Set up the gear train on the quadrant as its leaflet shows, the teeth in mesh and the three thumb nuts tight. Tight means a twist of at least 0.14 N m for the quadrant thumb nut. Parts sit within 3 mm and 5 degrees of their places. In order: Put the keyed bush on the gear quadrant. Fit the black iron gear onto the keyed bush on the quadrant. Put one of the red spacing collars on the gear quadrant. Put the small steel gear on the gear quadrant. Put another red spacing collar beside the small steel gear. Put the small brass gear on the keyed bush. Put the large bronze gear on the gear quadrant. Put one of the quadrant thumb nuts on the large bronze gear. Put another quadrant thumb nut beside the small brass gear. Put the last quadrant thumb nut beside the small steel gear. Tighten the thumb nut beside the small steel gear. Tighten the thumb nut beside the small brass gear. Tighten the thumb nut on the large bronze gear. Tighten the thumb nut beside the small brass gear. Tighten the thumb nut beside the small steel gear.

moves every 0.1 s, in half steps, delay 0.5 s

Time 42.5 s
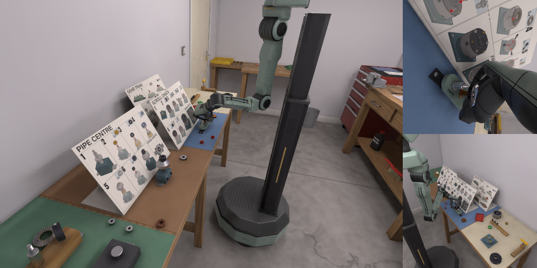C530 R511650563526579556409501541026t524526628i522586631m508554575r486551567e599615564

R502510501
R500512503
R500498503
hold
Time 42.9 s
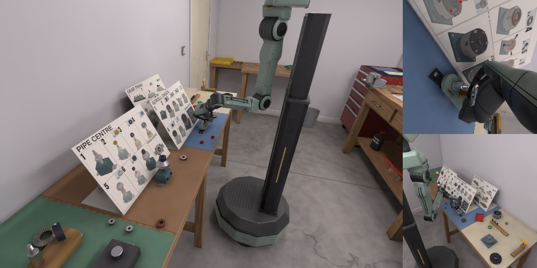C530 R511650563526579556409501541025t524526628i522586631m508554575r486551567e599615564

Rt498512498i501492497
Rt497513497i501492497
hold
hold
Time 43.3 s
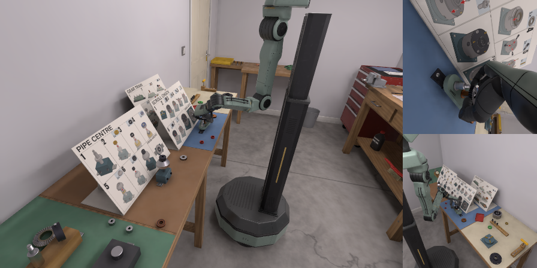C530 R511651562526579556409501541017t525530626i523579629m508554575r486551567e599615564

R498498512499498502500
R497500516499490502500
R496502517500486500500
R497502516500486500500t497515494i502491497
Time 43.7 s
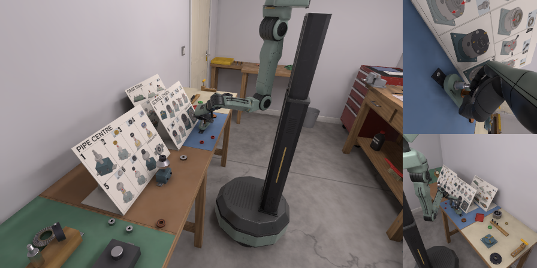C530 R511651562526579556409501541012t526533628i524573628m508555575r486551567e599615564

R499500504500502500500
Rt495516494m500499500
R495502509
Rt498509498i500495499
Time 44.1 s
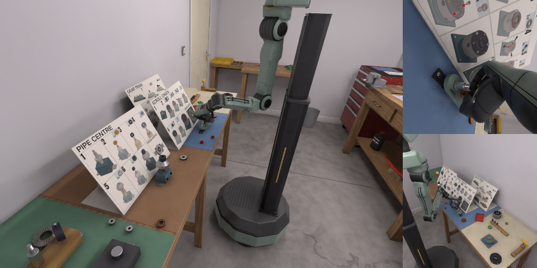C530 R511650562522579557407500536007t527536627i525570627m508555575r486551567e601615565

Rt499507498i500494499
R503500500t499507498
Rt500508497i501493498
R502502501t499501503i500500504m500500502r500499502
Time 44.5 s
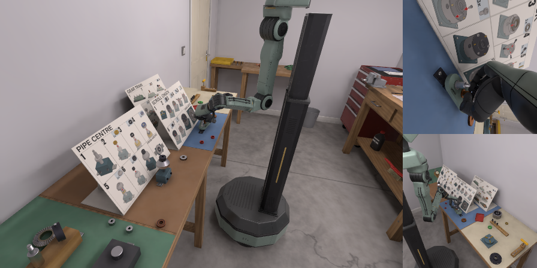C530 R511650562522578558407500536000t525547624i526563625m508554575r486551567e601615565

Rt496488509i496517512m500500505r500499506
R504504501t497474515i495529514m500497510r500496509
Rt496470513i494534512m500501509r500497509
R509508505t496465512i497521505m500500507r500499507
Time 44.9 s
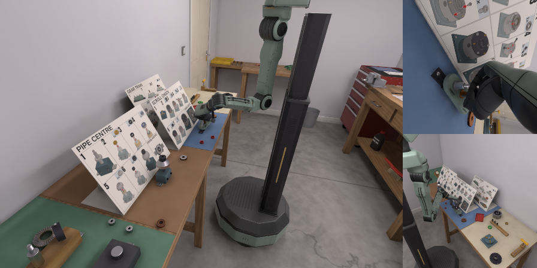C530 R510650562522579558407500536000t524548625i526563627m508554575r486551567e600615565

Rt495474506i499508502m500500503
R507508504t497492502m499500504
Rt498501501m499500505
Rm499500505
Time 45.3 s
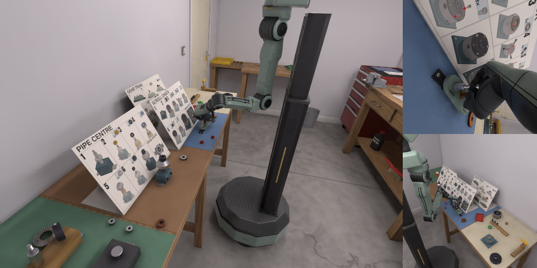C530 R510650561521579557407499536006t522543632i521584640m508552583r486548575e600615565

Rt502503500m500500506
Rt503501499m500500507
Rt502500499m500500508
R505510507498500499500m500501508
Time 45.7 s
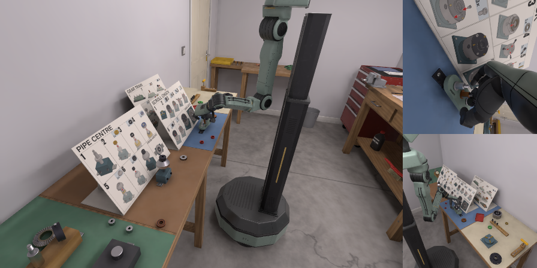C530 R510650561522579558407500536046t517510643i519598643m508553584r486548580e600615565

Rm500501509
Rm500501509
Rm500501510
hold
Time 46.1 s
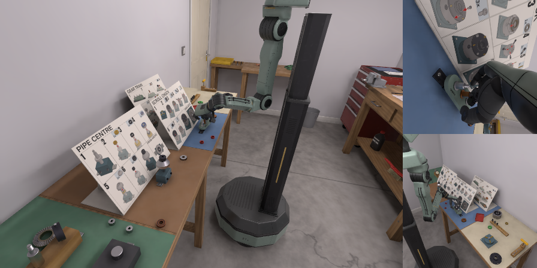C530 R511650561522579558407499536041t519515642i520598644m508552586r486548580e600615565

hold
hold
hold
R503506505m499502508
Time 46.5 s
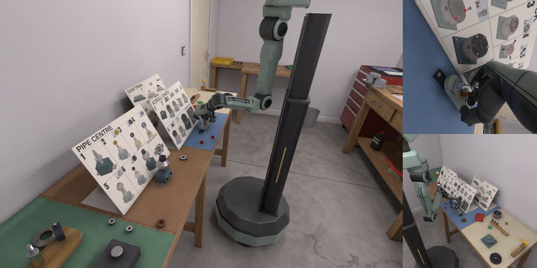C530 R511649561522579558406500535041t520515642i520598644m508552588r486548580e600615565

R503500500
R503496497
R501494496m500501504
R498494496497502500500m500501504
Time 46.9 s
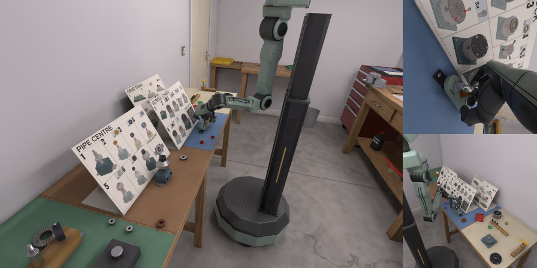C530 R511649561521579558406499535041t520515642i520598644m508551589r486548580e600615565

R498496499493504502500m500500498
R500496500487506503500m500499494
R500496503483508502500m500499493
R501496506480510502500m500499495
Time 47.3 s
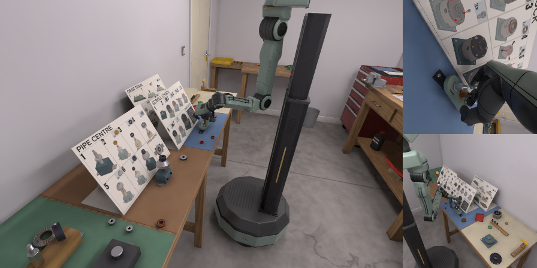C530 R511648560522579558407500536042t520515642i520598644m508553595r486548580e599615564

R502496510476512504500
R502496510473514504500
R503496513471516504500
R503498515468518505500
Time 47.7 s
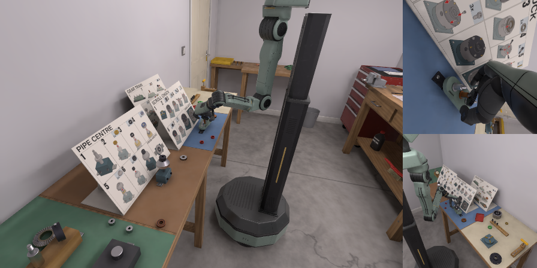C530 R511648559523582553408501538042t520515642i520598644m508553595r486548580e599615564

R503498515468518505500
R504498514468516505500
R504498514468516505500
R504500514468518505500
